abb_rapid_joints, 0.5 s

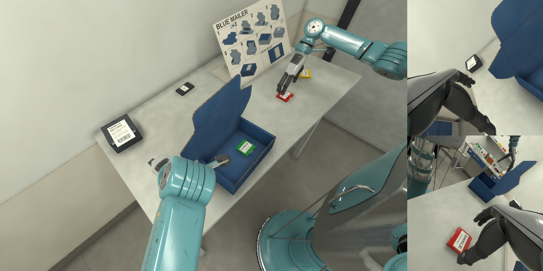R joints 50 37 -29 62 84 -94 -85, 507 -308 65, 0 1 -100, -4 100 1, 82, tips 15 -2 125, 21 95 126, 4 95 125. L joints 65 78 -60 131 54 -75 60, 437 328 202, 0 1 -100, -100 -10 0, 96, tips 15 12 123, 21 -105 125, 4 -106 126. Torso joints 359. Base. Camera 215 364 675, 48 -32 -82, -66 -75 -10
T_ROB_R: MoveAbsJ [50.3,36.9,-29.3,62.2,83.6,-93.6,-85.2], vmax, fine, tool0;
T_ROB_R: g_MoveTo 81.8;
T_ROB_R: Set_thumb [14.9,-1.7,124.7];
T_ROB_R: Set_index [21.1,95.1,125.7];
T_ROB_R: Set_middle [3.6,95.0,125.3];
T_ROB_L: MoveAbsJ [65.1,77.6,-59.8,130.8,53.9,-75.1,59.9], vmax, fine, tool0;
T_ROB_L: g_MoveTo 96.0;
T_ROB_L: Set_thumb [14.8,11.8,123.1];
T_ROB_L: Set_index [21.1,-104.8,124.5];
T_ROB_L: Set_middle [3.7,-106.2,125.5];
Set_torso [359.3];
Set_base [0.0,0.0,0.0];

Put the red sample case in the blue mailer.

T_ROB_R: MoveAbsJ [48.8,33.5,-30.3,53.6,81.4,-88.9,-92.2], vmax, fine, tool0;
T_ROB_R: g_MoveTo 66.8;
T_ROB_R: Set_thumb [15.1,4.5,124.7];
T_ROB_R: Set_index [21.1,88.2,125.7];
T_ROB_R: Set_middle [3.7,84.8,125.3];
T_ROB_L: MoveAbsJ [65.1,77.5,-59.8,130.7,53.9,-75.1,59.8], vmax, fine, tool0;
T_ROB_L: Set_thumb [14.8,11.8,123.2];
T_ROB_L: Set_index [20.9,-105.4,124.7];
T_ROB_L: Set_middle [3.4,-105.5,125.5];
Set_base [-0.1,0.1,0.0];
